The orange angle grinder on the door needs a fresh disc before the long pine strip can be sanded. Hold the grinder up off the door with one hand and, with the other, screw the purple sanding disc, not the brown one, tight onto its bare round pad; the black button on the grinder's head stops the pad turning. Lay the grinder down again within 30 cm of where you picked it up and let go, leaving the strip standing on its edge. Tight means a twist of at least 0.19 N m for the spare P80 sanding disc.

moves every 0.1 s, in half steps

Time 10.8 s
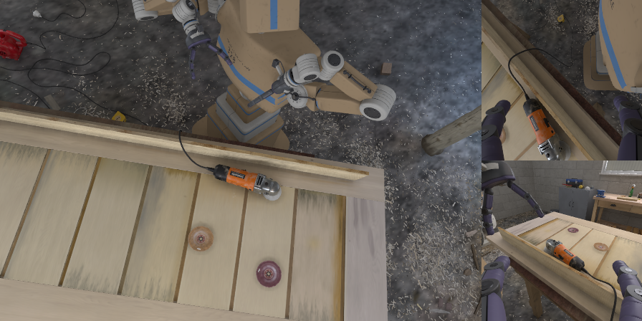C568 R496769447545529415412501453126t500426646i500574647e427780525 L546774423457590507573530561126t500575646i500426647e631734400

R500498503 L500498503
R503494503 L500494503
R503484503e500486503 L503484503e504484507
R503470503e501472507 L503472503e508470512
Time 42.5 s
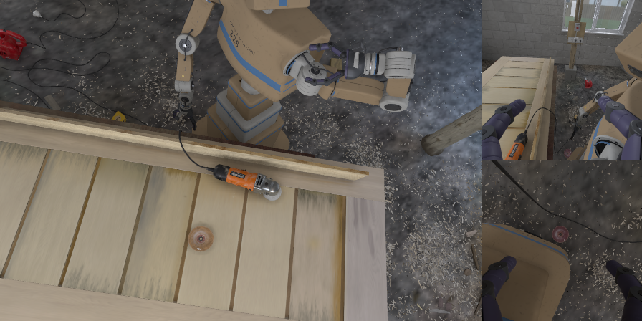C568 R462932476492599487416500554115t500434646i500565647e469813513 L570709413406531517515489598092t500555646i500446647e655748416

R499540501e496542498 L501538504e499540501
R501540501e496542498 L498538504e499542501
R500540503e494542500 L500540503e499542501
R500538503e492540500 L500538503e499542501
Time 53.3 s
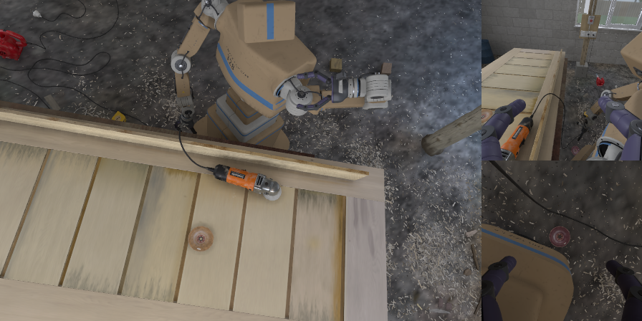C568 R462961476491599487416500554115t500434646i500565647e460843509 L570740410405531507505491599092t500555646i500446647e655778433

R501468501e524468500 L500468503e505462506
R501478501e518476499 L500476503500500500500e504472504
R501486501e510486499 L500482503
hold
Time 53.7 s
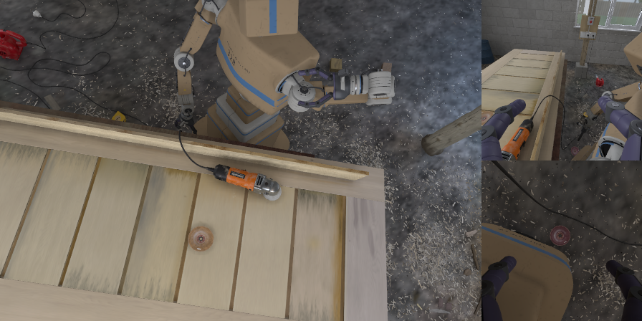C568 R462958476492599487416500554115t500434646i500565647e464838509 L570736410405531507505490599092t500555646i500446647e655772434

hold
hold
hold
R495478507497500497500t500503500i500498500 L496486490504500507500t500501500i500499500e499500482
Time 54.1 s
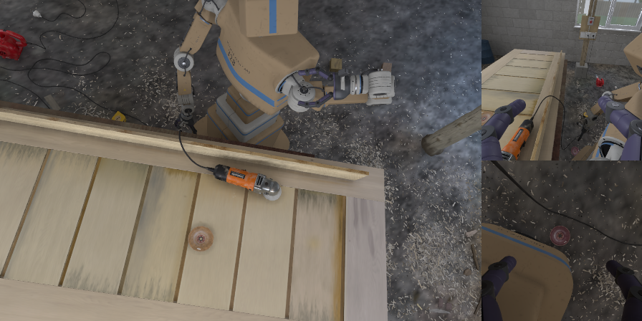C568 R462958476491599487416500554115t500434646i500565647e464838509 L570736410405531507505490599092t500555646i500446647e655772434

R491454511495502494500t500513500i500489500e432468529 L491474473509500513500t500511500i500489500e500506462
R482428513492502488500i500489500e407454552 L487462453515498522500e499510439
R480410513489502485500i500489500e404440563 L483454437518496529500e494516427
R477400516489504485500t500505500i500489500e409430564 L481454423521494529500e491512430
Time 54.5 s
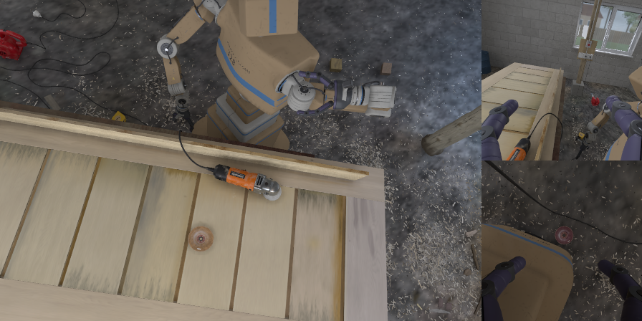C568 R459942479499598481417510555090t500446646i500553647e447829519 L567728398401513509506479598113t500565646i500436647e655774422

R478398517488504484500t500503500i500489500 L479458414523494528500e491506443
R478400517488504484500t500504500i500489500 L476466411523492528500
R478400517490504483500t500507500i500489500 L473472408524488527500
R479402519490502483500t500508500i500488500 L471482405526486522500
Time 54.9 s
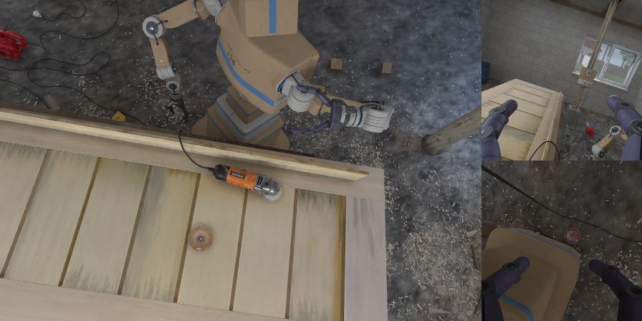C568 R454921482509596473421523556072t500452646i500541647e433814532 L561721378400493503506464593114t500566646i500435647e652774410

R479402519490502483500t500509500i500488500 L469490404525486518500
R479400516488504484500t500508500i500489500 L465500405525486515500
R480400513489504485500t500508500i500495500 L463508406525484513500
R481400512491502484500t500511500i500496500 L460516409525484510500
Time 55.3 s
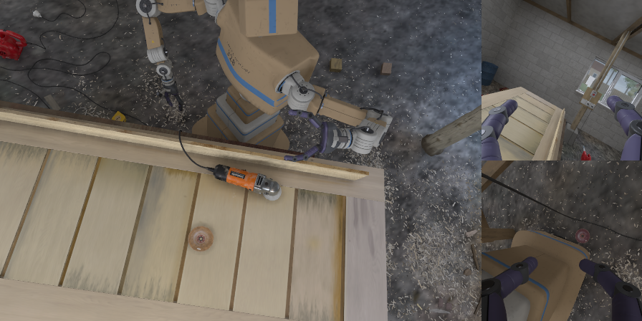C568 R450900484518592465425536556051t500462646i500530647e427800547 L554722357402484492502447585114t500566646i500435647e649773401

R483400508490502483500t500501500i500496499 L459522410522484507500
R484402503490504483500t500505499i500489498 L456530416522484504500
R487400501490504483500t500502500i500498500e502446544 L454538420523482501500
R489398497488502484500t500508499i500493499 L453546424520482498500
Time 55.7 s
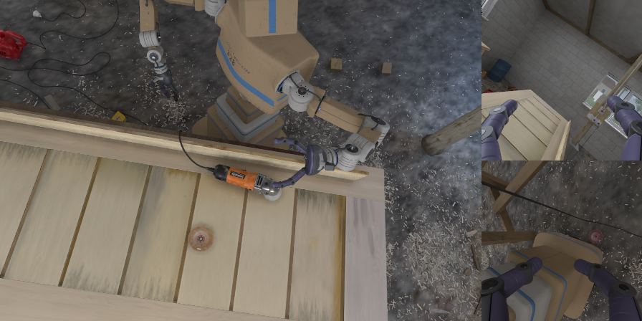C568 R447879484527586457431548554039t500468646i500524646e427788559 L544730338404484478494434575114t500566646i500435647e644772393

R489398494489502485500t500504500i500505501 L451550428519482497500
R490402492491504484500 L452554435519482494500
R492400491490504483500 L451560437519484491500
R492400488490502483500 L450564442517484490500
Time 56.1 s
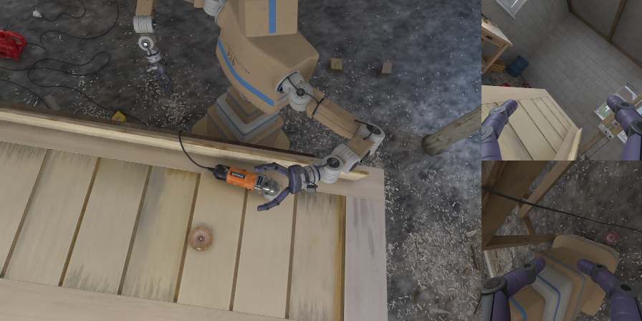C568 R446859482535579450439560552040t500471646i500527647e429780567 L533743323406493466482425564114t500566646i500435647e638771385

R494400487489502485500 L450568448516482488500
R495402486489502485500 L451572455513484485500
R495404483488502484500 L452574460512484484500
R496406474488504484500e504474502 L451578464511484482500
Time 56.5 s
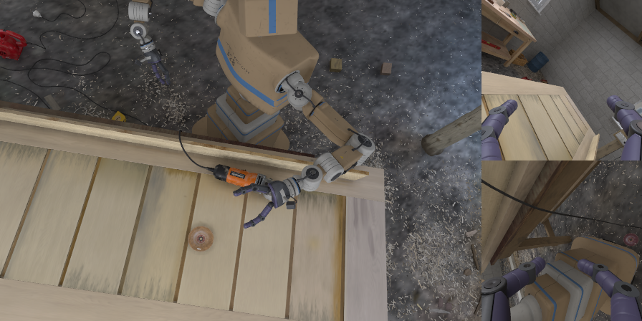C568 R444838478542571443447570547040t500471646i500528647e431775571 L523760312411507455467422554114t500566646i500435647e629775376

R500408467488504484500 L453580469509484481500
R505414458488504484500 L454584477510486478500
R508420447487504482500 L456586481508486476500
R512428435487504482500 L455588484506486473500
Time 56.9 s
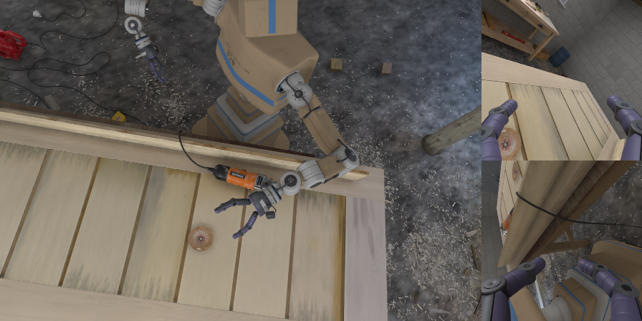C568 R445822469547562437456578543040t500471646i500528647e430771569 L514776307417522449452425546114t500566646i500435647e617783367

R516436426487502482500 L457590488503486470500
R518444422488502484500 L459592494501488469500
R519450420488504484500 L463590501500488467500
R521454419487504485500 L467586506497490464500
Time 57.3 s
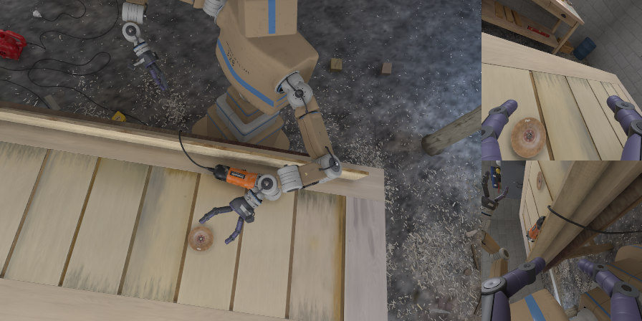C568 R449809450554549431468587537040t500471646i500528647e427771558 L505800305431542441430440539114t500566646i500435647e603790362

R520456417487504485500 L468584510493490463500
R517458414488506487500 L473578511492492464500
R517460414489506485500 L475570514490494466500e438506494
R517464412488504484500 L481562517489496464500
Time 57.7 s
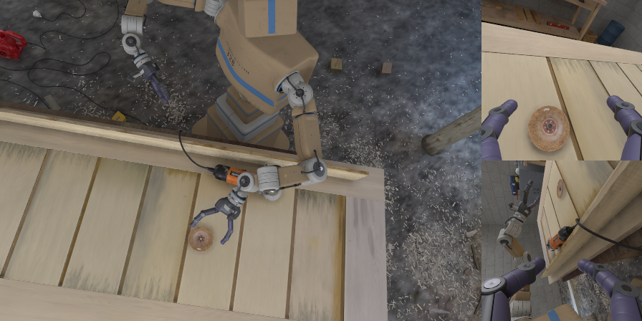C568 R453801433556539427477592531040t500471646i500528647e426773543 L500815306445553436417460538114t500566646i500435647e591793360

R514468411487504485500 L482556519486496464500
R511470409487506485500 L483552520485498465500
R510472410488506487500 L485548519483498467500
R511474409488504487500 L484558512484500471500
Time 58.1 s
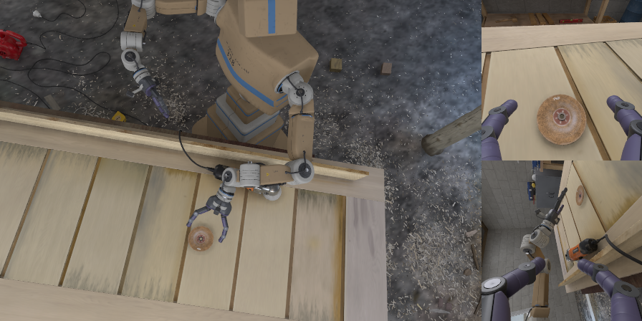C568 R456794411558525422489597523040t500471646i500528647e427776527 L496829310462558428409490540114t500566646i500435647e579795360

R511474411488504487500 L481570503487500477500
R508480428491506487500 L486564494492500485500
R505484452493504493500 L493546493495500494500
R502490479 L499522496
